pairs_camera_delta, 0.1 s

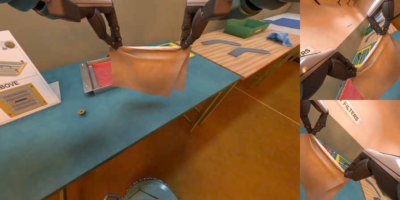R 98 -165 286, -10 32 94, -25 -93 29, 0, tips 14 38 125, 19 46 124, 4 48 125. L -99 -165 287, 14 33 93, -35 90 -26, 0, tips 15 -39 125, 25 -48 125, 4 -49 125. Base. Head 0 50. Camera 379, 0 -64 -77

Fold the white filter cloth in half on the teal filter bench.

R: position x=+0 y=-1 z=+1 rotation rx=-0.1 ry=+0.2 rz=+0.2 thumb thumb_x=+3 thumb_y=+20 thumb_z=-8 index index_x=+0 index_y=-10 index_z=-4 middle middle_x=+1 middle_y=-6 middle_z=-3 | L: position x=-1 y=-1 z=+1 rotation rx=-0.1 ry=-0.1 rz=+0.2 thumb thumb_x=+1 thumb_y=-21 thumb_z=-9 index index_x=-5 index_y=+12 index_z=-6 middle middle_x=+0 middle_y=+5 middle_z=-3 | base forward=+34 left=-30 turn_left=+6.8 | head pan=-0.2 tilt=+0.0
